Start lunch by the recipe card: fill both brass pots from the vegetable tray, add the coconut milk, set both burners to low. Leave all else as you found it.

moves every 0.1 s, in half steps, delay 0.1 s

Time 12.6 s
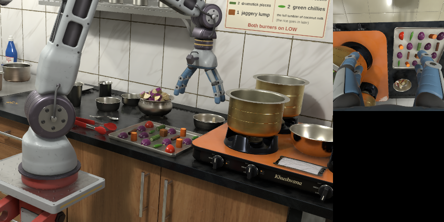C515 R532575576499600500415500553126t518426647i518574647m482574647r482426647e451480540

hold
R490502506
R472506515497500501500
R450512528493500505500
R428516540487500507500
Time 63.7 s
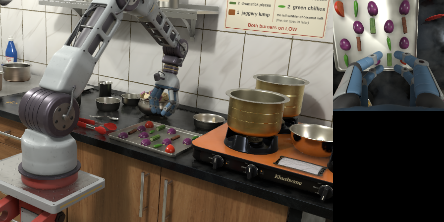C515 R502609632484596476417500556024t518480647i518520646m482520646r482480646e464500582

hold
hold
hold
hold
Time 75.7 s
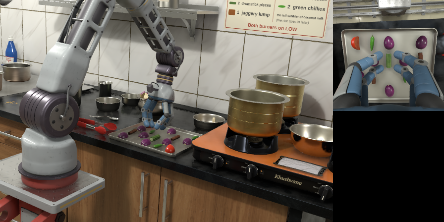C515 R497611602484596476416500555023t518480646i518520647m482520647r482480646e458489565

hold
hold
hold
hold
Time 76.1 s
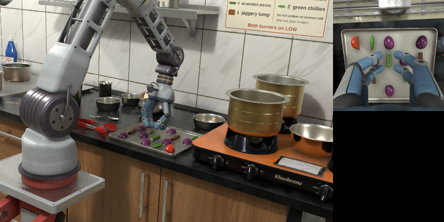C515 R497611602484596476416500555023t518480646i518520647m482520647r482480646e458489564

hold
hold
hold
hold
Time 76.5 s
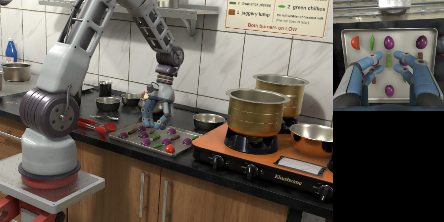C515 R497611602484596476416500555023t518480646i518520647m482520647r482480646e458489564

hold
hold
hold
hold
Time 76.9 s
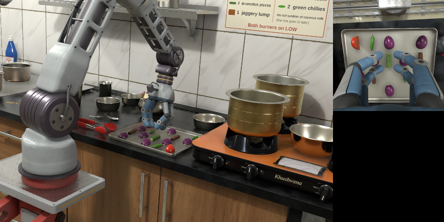C515 R497611602484596476416500555023t518480646i518520647m482520647r482480646e458489564

hold
hold
hold
hold
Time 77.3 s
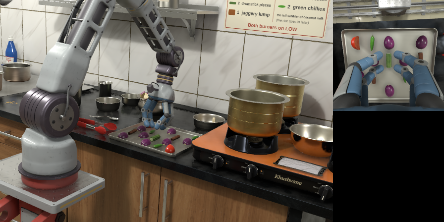C515 R497611602484596476416500555023t518480646i518520647m482520647r482480646e458489564

hold
hold
hold
hold
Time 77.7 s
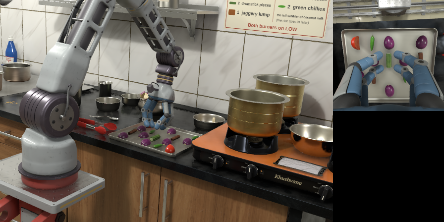C515 R497611602484596476416500555023t518480646i518520647m482520647r482480646e458489564

hold
hold
hold
hold
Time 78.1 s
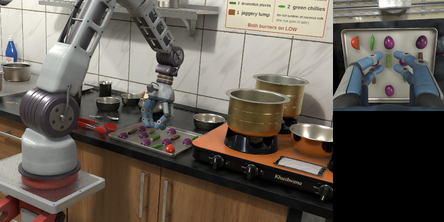C515 R497611602484596476416500555023t518480646i518520647m482520647r482480646e458489564

hold
hold
hold
hold
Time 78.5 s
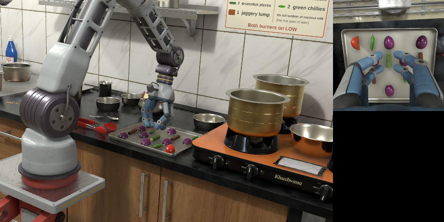C515 R497611602484596476416500555023t518480646i518520647m482520647r482480646e458489564

hold
hold
hold
hold
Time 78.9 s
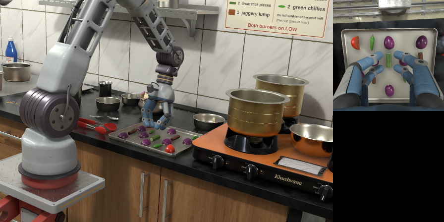C515 R497611602484596476416500555023t518480646i518520647m482520647r482480646e458489564

hold
hold
hold
hold
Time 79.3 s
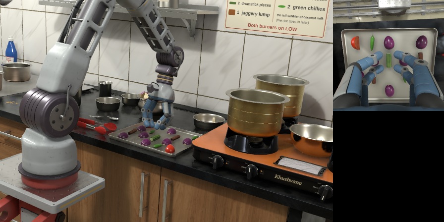C515 R497611602484596476416500555023t518480646i518520647m482520647r482480646e458489564

hold
hold
hold
hold
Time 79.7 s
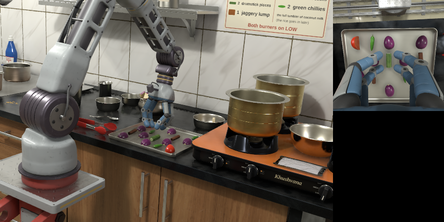C515 R497611602484596476416500555023t518480646i518520647m482520647r482480646e458489564

R500514500499502502500
R499528502
R501536503500502500500
R500536500
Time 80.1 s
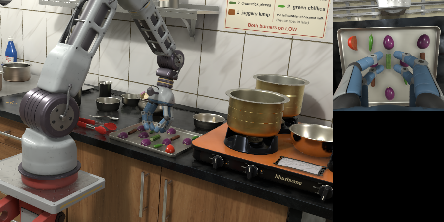C515 R497616602483596476417500556023t518480646i518520647m482520647r482480646e460490567

R500532500500502500500
R502524501t500501500i500498500m500498500r500501500
R502514501t500504500i500495500m500495500r500505500
R500508500i500494500
